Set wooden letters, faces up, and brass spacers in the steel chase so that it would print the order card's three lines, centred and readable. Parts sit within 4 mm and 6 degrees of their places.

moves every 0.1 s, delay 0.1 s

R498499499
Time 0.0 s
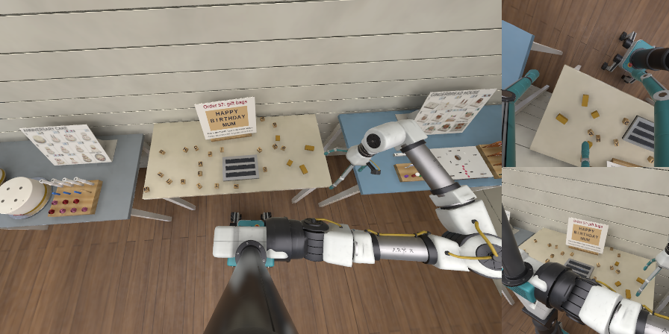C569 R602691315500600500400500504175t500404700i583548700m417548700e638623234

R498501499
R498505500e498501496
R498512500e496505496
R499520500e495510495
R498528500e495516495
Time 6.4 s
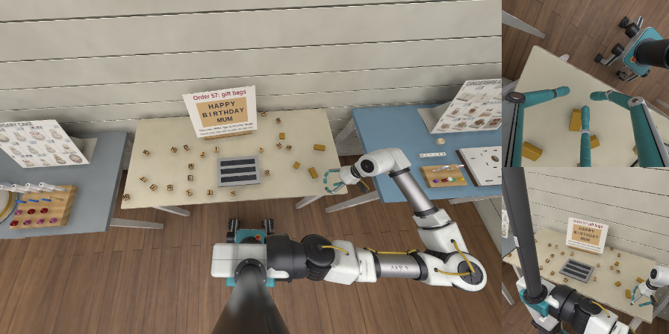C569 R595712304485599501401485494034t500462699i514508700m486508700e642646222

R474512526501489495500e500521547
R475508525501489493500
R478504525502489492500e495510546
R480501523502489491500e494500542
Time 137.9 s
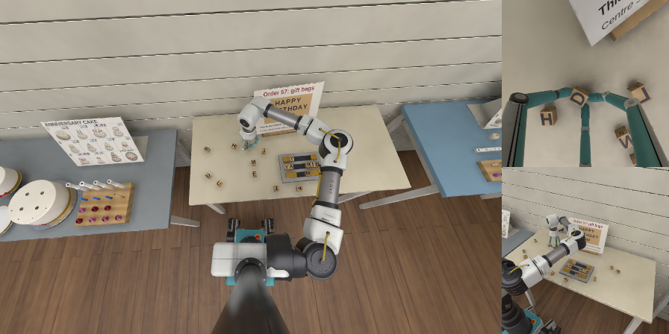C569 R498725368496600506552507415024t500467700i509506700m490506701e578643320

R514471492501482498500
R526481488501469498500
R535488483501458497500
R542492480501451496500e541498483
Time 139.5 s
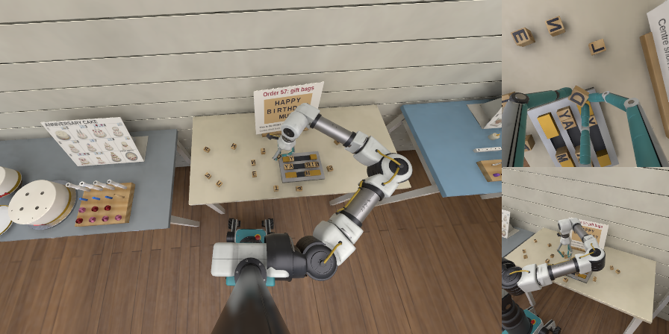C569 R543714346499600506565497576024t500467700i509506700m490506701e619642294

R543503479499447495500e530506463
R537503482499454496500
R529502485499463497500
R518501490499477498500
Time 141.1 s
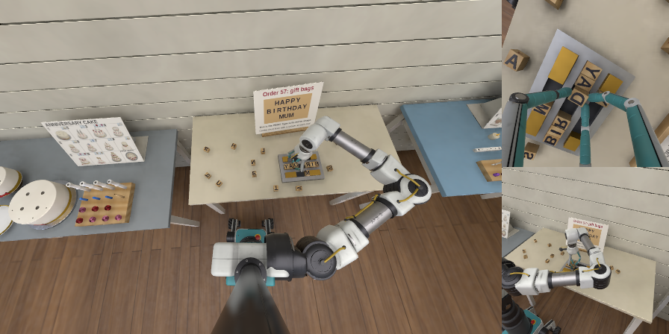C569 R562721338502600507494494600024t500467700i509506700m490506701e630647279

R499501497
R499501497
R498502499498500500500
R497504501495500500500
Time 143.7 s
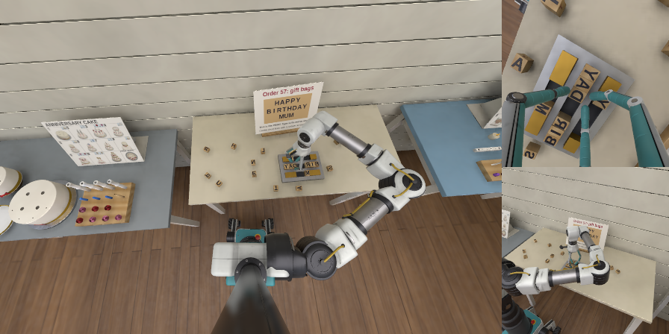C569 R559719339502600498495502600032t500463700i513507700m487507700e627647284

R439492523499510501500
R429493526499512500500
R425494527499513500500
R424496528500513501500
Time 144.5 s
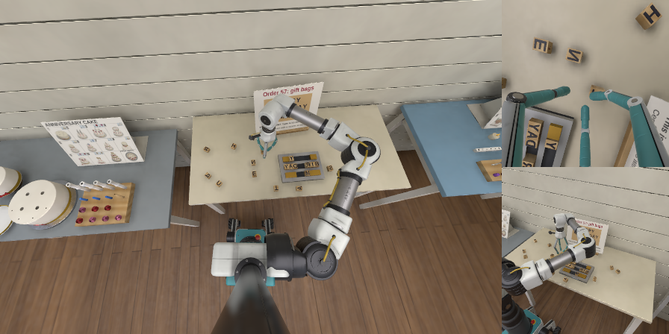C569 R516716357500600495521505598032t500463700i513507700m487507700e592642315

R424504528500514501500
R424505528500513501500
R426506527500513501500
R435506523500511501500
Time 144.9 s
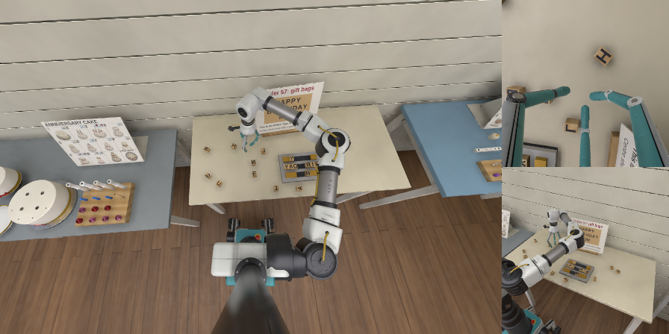C569 R495718366498600494534506594032t500463700i513507700m487507700e575643322

R449505518500509501500
R468503511
R484501505
hold
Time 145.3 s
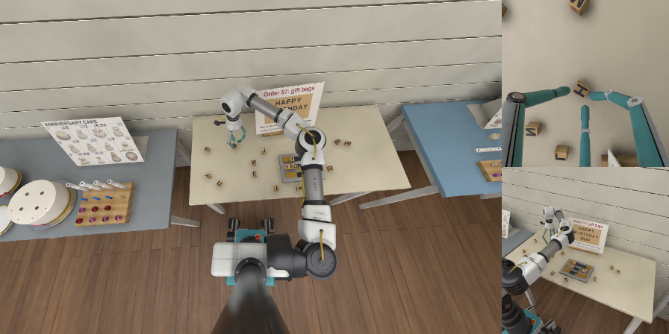C569 R481720372497600493543508590032t500463700i513507700m487507700e557646325

hold
hold
hold
hold
R499508499
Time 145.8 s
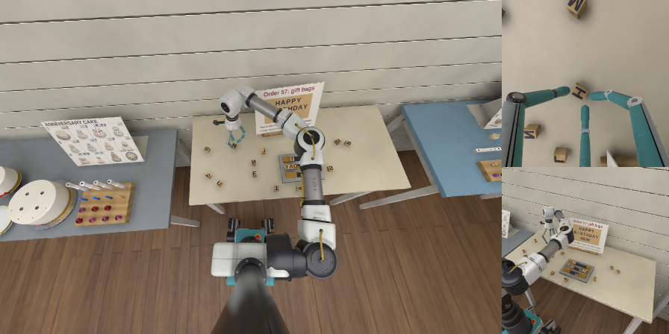C569 R480720373497600494543507590032t500463700i513507700m487507700e555646326

R499516499
R500520499
R499517499
R499510499
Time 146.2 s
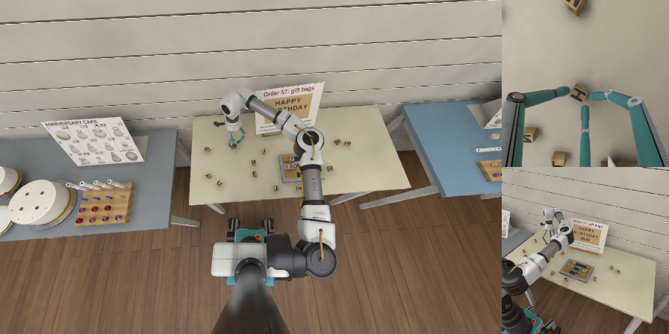C569 R480724373497600494543507590032t500463700i513507700m487507700e555649326

R499505498
hold
hold
hold
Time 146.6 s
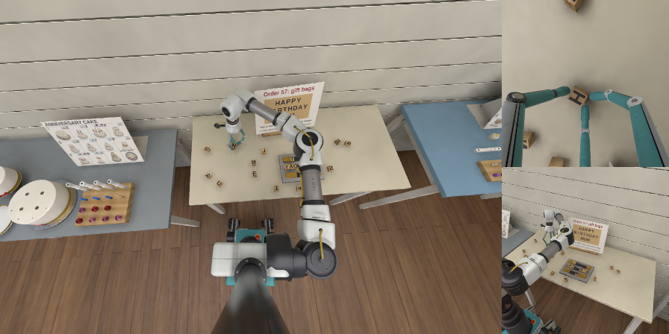C569 R480726372497600494543507590032t500463700i513507700m487507700e555649326

Rt500505500i498499501m502499501
hold
Rm503499500
Rt500505499i496498499m504498499
Rt500506499i496497499m505497499
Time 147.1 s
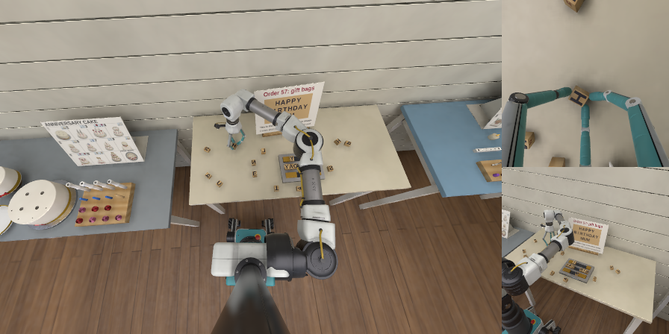C569 R480726372497600494543507590028t500466700i512507701m488507701e555649326

Rt500506499i496497499m504496499
Ri496496498m504495498
Ri496495498m503494498
Ri497494498
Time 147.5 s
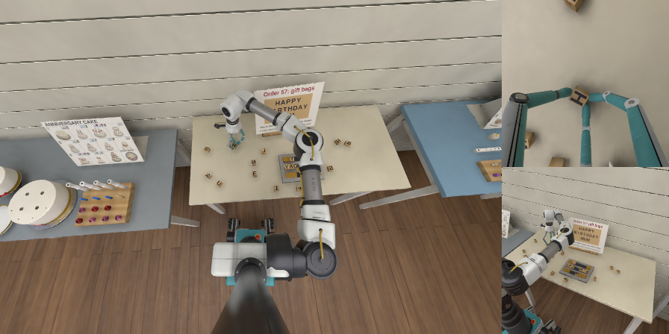C569 R480726372497600494543507590024t500467700i509507700m491507700e555649326

hold
Ri499495500
hold
hold
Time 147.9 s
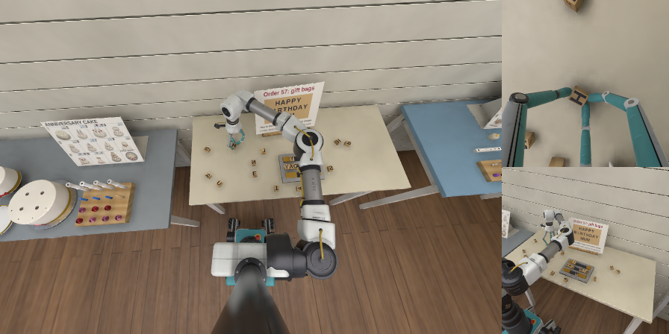C569 R480726372497600494543507590023t500467700i509506700m491506700e555649326

R499485499
R501471499
R512465495501498500500
R526470489501496499500
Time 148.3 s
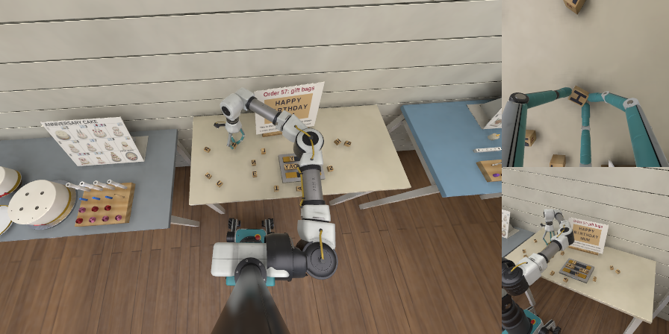C569 R480723372497600494543507590023t500466700i509505701m492506700e555648325

R547480482502492500500e553485492
R563487476502490500500
R575491471503488500500
R579493469502487500500
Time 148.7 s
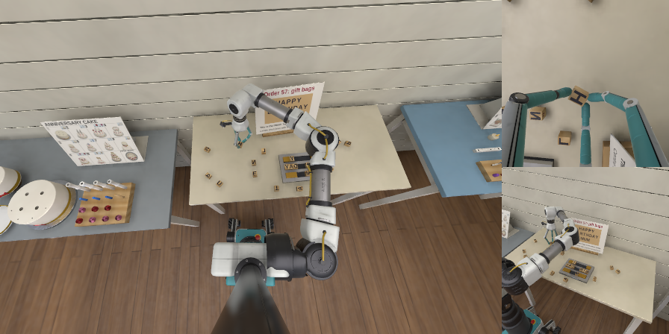C569 R495715367497600496535504593023t500466700i509505701m492506700e576642321

R580495469502487499500
R580496470502487499500
R579498469502487499500
R579499469502487499500e571503453
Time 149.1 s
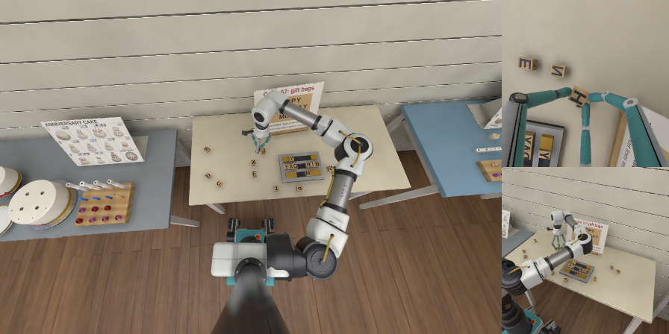C569 R516714359498600499523501597023t500466700i509505701m492506700e594641313

R579501469502487499500e568505448
R579502469502487498500e564504443
R579504469503487498500
R577504470503487498500
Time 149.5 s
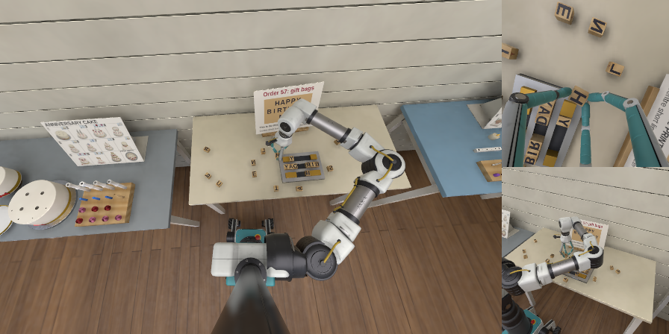C569 R544715348498600502507498600023t500466700i509505701m492506700e620643292

R567504474502489498500
R553503479501491499500
R532502487
hold
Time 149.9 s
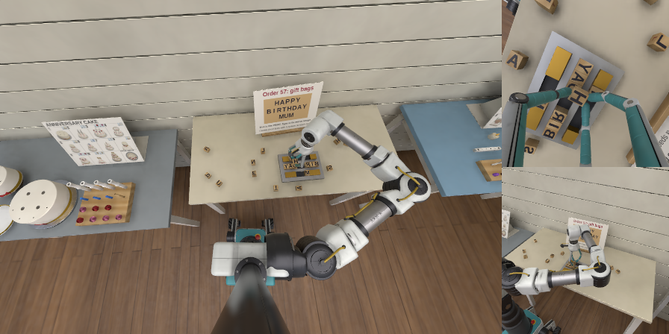C569 R565717340499600505495495600023t500466700i509505701m492506700e632647276

R504499497500499499500
hold
hold
R500500498501501500500
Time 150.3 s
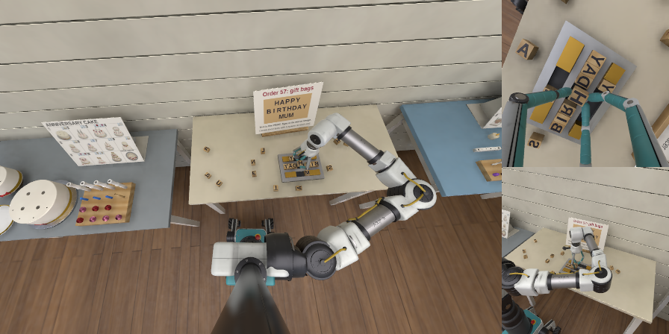C569 R567717339499600505494495600023t500466700i509505701m492506700e632647275

R501502498502502502500
R501507498
R501511498502501502500
R500513499
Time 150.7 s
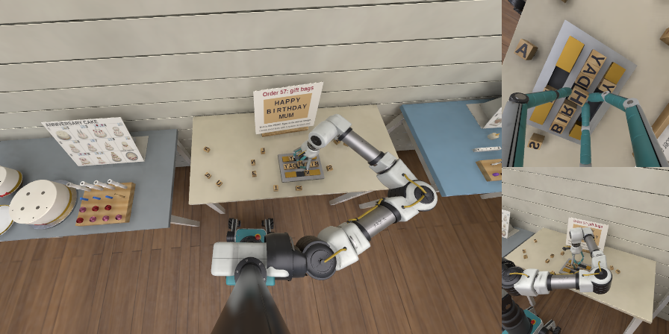C569 R568718339498600507495493600023t500466700i509505701m492506700e634648273

R499512499
R499507498
R499504497
hold
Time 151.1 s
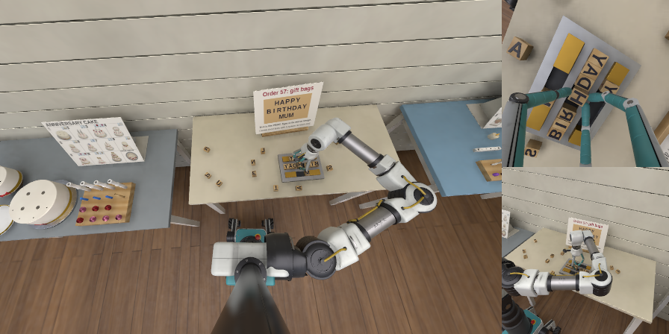C569 R568722339497600507495492600023t500466700i509505701m492506700e634649272

R499501497
R498502499498500499500
R497504500495500499500
R497505502493500499500
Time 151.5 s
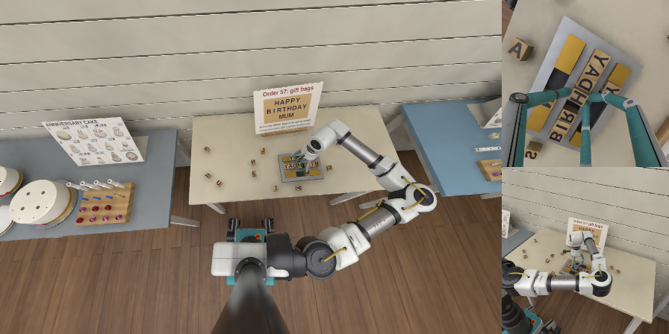C569 R568723338497600507495493600023t500466700i509505701m492506700e634649272

R497504503492500499500
hold
R498500501
hold
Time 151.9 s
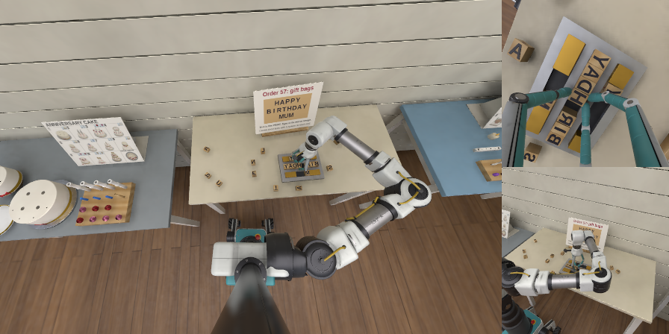C569 R567724339498600499495501600023t500466700i509505701m492506700e631650277

hold
hold
Rt500496500i503502500m498501499
hold
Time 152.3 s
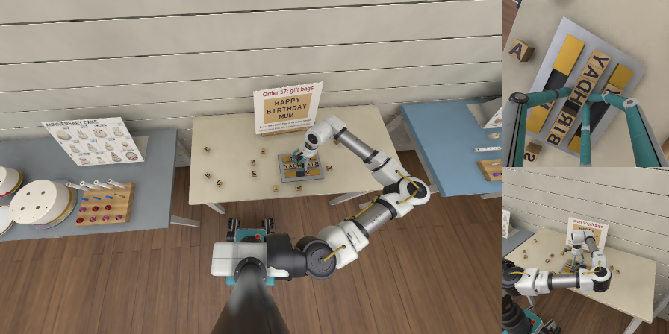C569 R567724339498600499495501600024t500466700i509505701m492506700e631650277

Rt500496500
Rm496502501
Rt500499500
Rt500501500i501500499
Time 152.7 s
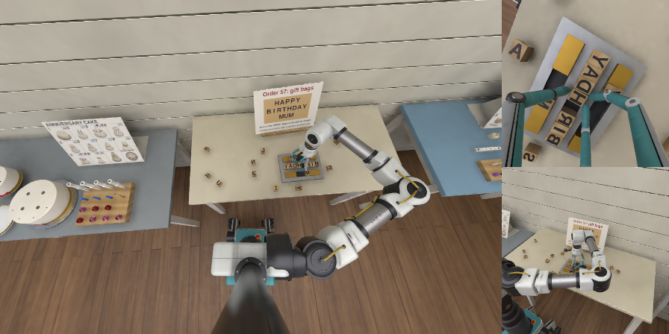C569 R567724339498600499495501600031t500462700i512507701m488507700e631650277

Ri501501499m499500500
hold
Rt500499500
Rt500499500
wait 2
R499488499
R497480499500501500500
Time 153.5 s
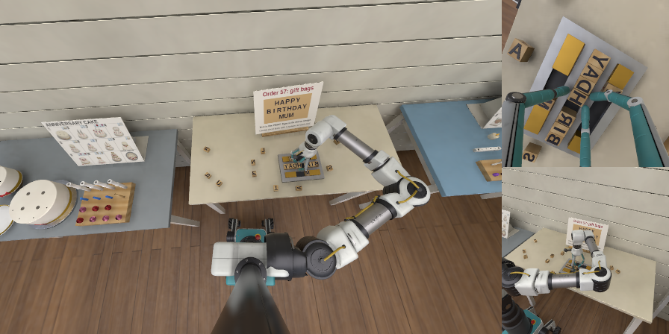C569 R567724339498600499495501600033t500462700i513508700m487508700e631650277

R487478501500506500500e495489507
R473485503500513500500
R452491507500522500500
R435493510500530500500
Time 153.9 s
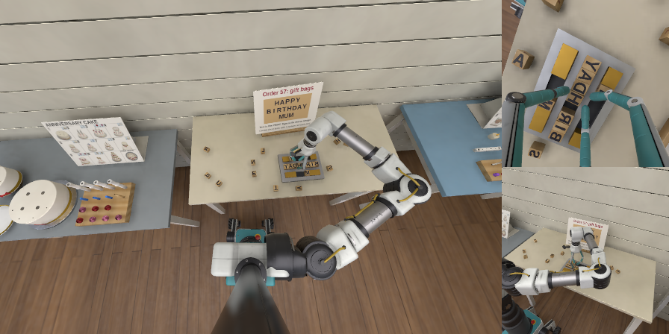C569 R561718340498600499506501600033t500462700i513508700m487508700e628646282

R424494512500536500500
R419494512500538501500e453492551
R418495512500539501500e449491549
R418496512500539501500e445490546
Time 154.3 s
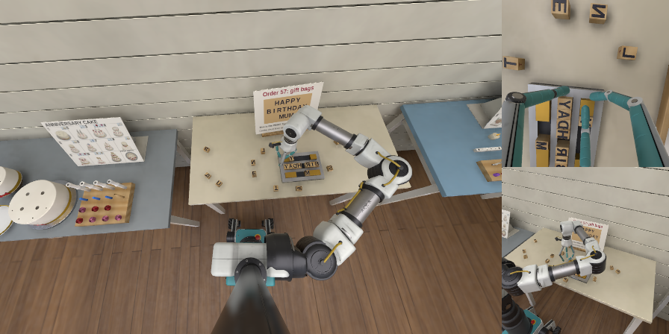C569 R540717344498600499540502592033t500462700i513508700m487508700e618644294

R419497512500539501500
R419497512500539501500
R419498512500539502500
R419499512500539502500
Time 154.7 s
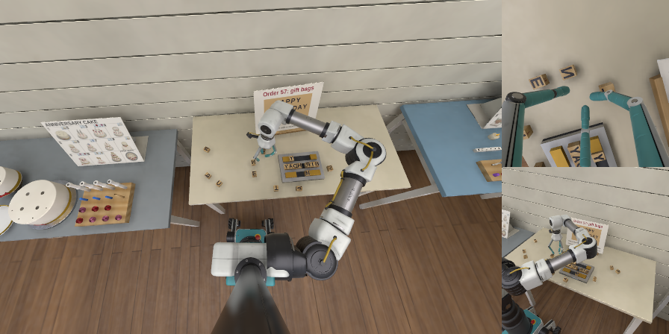C569 R515716349497600500574502567033t500462700i513508700m487508700e600641310

R419500512500539502500
R418501512500539502500e429497524
R418501512500539502500
R418502512500539502500
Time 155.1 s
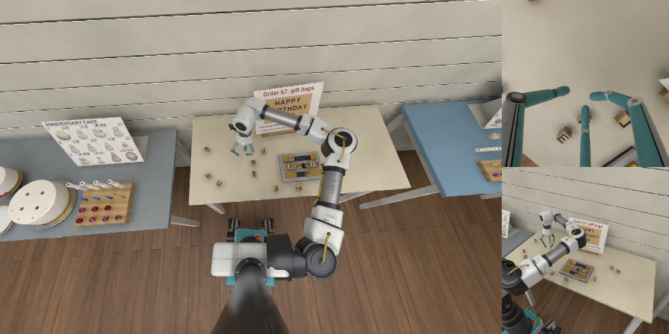C569 R487717354496600501597504525033t500462700i513508700m487508700e573639322

R419503512500539501500
R419504512500539502500
R419505512500539502500
R421505511500538502500
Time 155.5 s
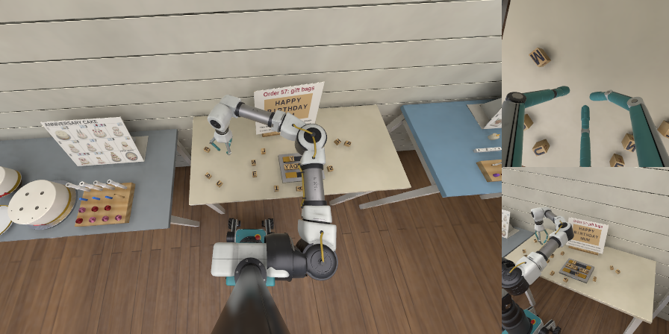C569 R462718359495600501598505483033t500462700i513508700m487508700e548640325

R431505510500533502500
R445503507501526502500
R466501504501516501500
R483500502501508501500
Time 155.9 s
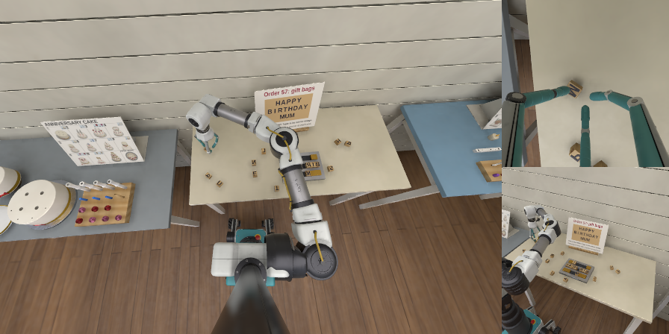C569 R444719363494600503588506453033t500462700i513508700m487508700e529643323

hold
hold
hold
hold
hold
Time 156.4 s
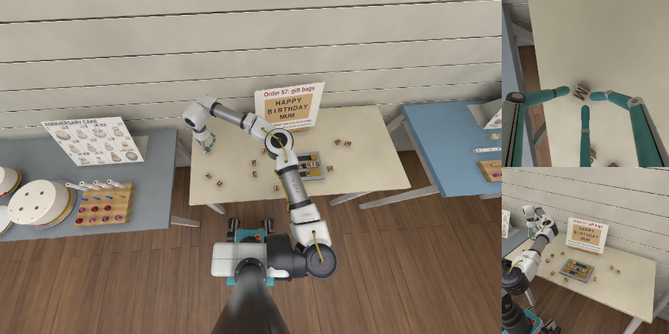C569 R442720363494600503587507451033t500462700i513508700m487508700e527643323

hold
R501499498
hold
hold
hold
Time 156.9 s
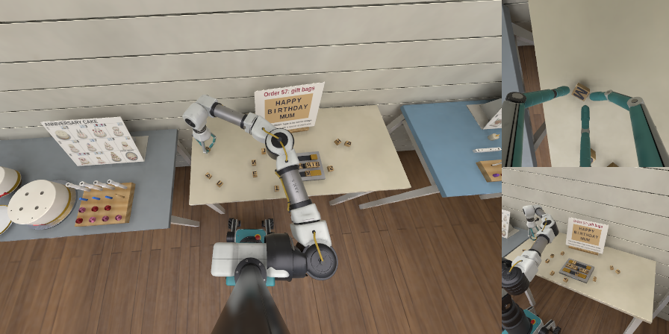C569 R442720363494600503587507451033t500462700i513508700m487508700e528643323

hold
R501503499
R502507498
R502512498
R501515499
R500515499
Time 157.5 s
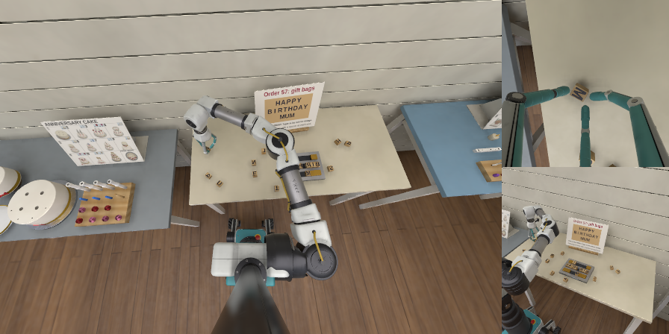C569 R443722363494600503587507451033t500462700i513508700m487508700e528644323

R499513499
hold
hold
hold
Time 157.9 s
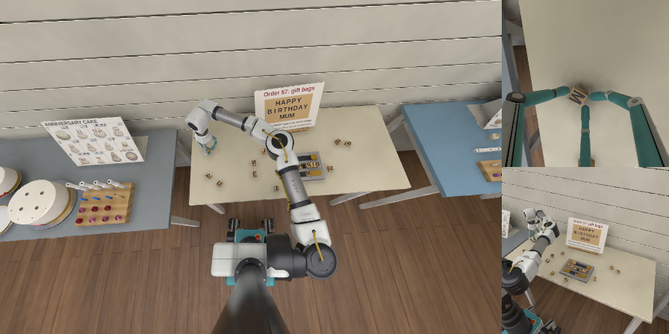C569 R443726363494600503587507451033t500462700i513508700m487508700e528646323

hold
Rt500505500i498498501m502499501
hold
hold
R500499499t500505499i496498499m504498499
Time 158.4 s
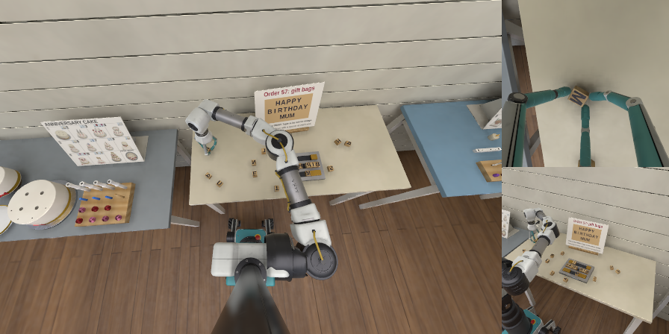C569 R443726363494600503587507451028t500466700i512507701m488507701e528646324

Rt500506499i495497498m504497499
Rm504497499
Rt500505499i496496498m504496498
Ri498495499m504494498
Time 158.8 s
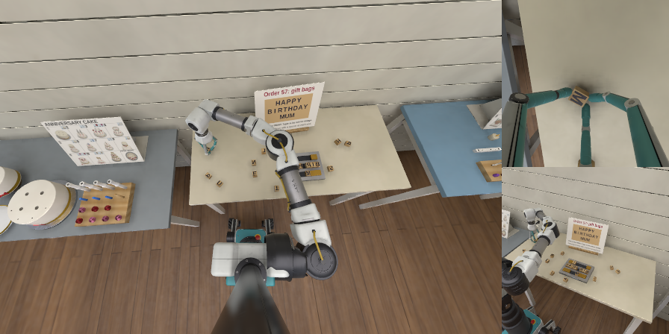C569 R443726363494600503587507451024t500467700i509507700m490507701e528646324

Ri499494499m503494498
Ri499495500
Ri499496500
hold
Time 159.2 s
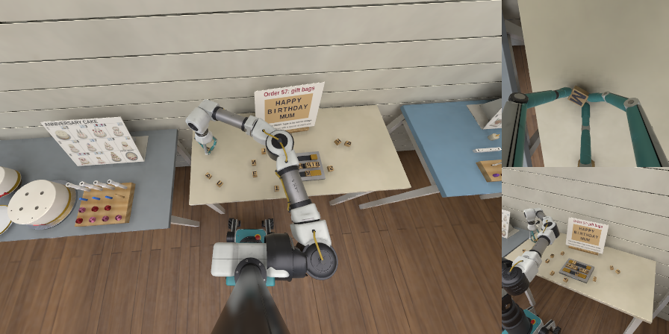C569 R443726363494600503587507451023t500466700i509505700m492505700e528646324

hold
R499485499
R501472498500499500500
R511466495501494500500
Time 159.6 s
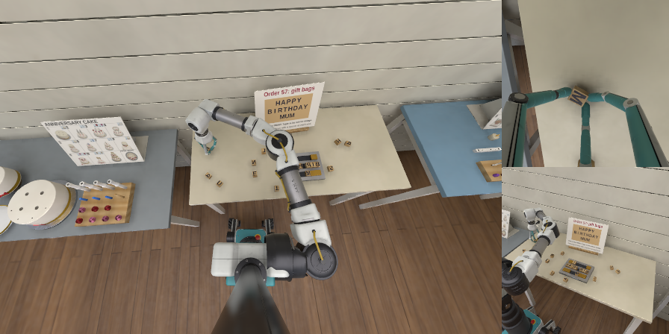C569 R443726363494600503587507451023t500466700i509505701m492505700e528646323

R526471492501487499500
R546481487502478498500
R563488483502470498500
R573492480502464498500e578490503
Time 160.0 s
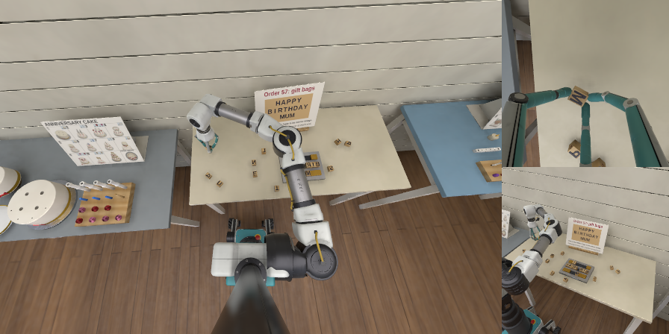C569 R449717361494600504592507461023t500466700i509505701m492505700e536640324

R578494478502462498500
R579495477502461497500
R579496477502461497500
R578497477501461496500
